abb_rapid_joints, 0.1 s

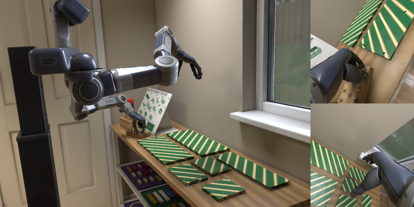R joints -5 99 -63 58 50 -98 53, 595 63 1180, 0 0 -100, 100 0 0, 96, tips 15 -12 123, 21 106 124, 4 106 125, -13 107 122, -28 104 102. L joints 84 50 -68 63 77 -67 -62, 455 499 806, 0 0 -100, -89 45 0, 7, tips 15 -32 124, 15 -63 125, 7 -44 74, -10 -40 66, -22 -39 60. Torso joints 591. Base. Camera -3 -1159 1330, 32 93 -20, 94 -34 -6
T_ROB_R: MoveAbsJ [-5.5,98.7,-62.9,57.8,49.8,-97.6,53.3], vmax, fine, tool0;
T_ROB_R: g_MoveTo 96.0;
T_ROB_R: Set_thumb [14.9,-12.0,123.1];
T_ROB_R: Set_index [21.1,105.6,124.2];
T_ROB_R: Set_middle [3.9,106.3,125.3];
T_ROB_R: Set_ring [-12.6,106.7,121.6];
T_ROB_R: Set_little [-28.2,104.4,102.2];
T_ROB_L: MoveAbsJ [84.0,49.6,-68.2,63.4,77.1,-67.4,-61.6], vmax, fine, tool0;
T_ROB_L: g_MoveTo 6.6;
T_ROB_L: Set_thumb [15.2,-31.5,124.4];
T_ROB_L: Set_index [15.5,-62.6,125.4];
T_ROB_L: Set_middle [6.6,-43.6,74.3];
T_ROB_L: Set_ring [-10.3,-40.0,66.0];
T_ROB_L: Set_little [-21.5,-38.6,59.9];
Set_torso [590.9];
Set_base [0.0,0.0,0.0];

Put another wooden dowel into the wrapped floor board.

T_ROB_R: MoveAbsJ [-5.5,98.7,-63.0,57.8,49.8,-97.5,53.2], vmax, fine, tool0;
T_ROB_L: MoveAbsJ [83.9,49.6,-68.2,63.2,77.0,-67.3,-61.6], vmax, fine, tool0;
T_ROB_L: g_MoveTo 0.0;
T_ROB_L: Set_thumb [15.2,-36.5,124.4];
T_ROB_L: Set_index [15.5,-57.6,125.4];
T_ROB_L: Set_middle [6.6,-43.7,74.3];
T_ROB_L: Set_ring [-10.3,-40.0,65.8];
T_ROB_L: Set_little [-21.3,-38.6,60.1];
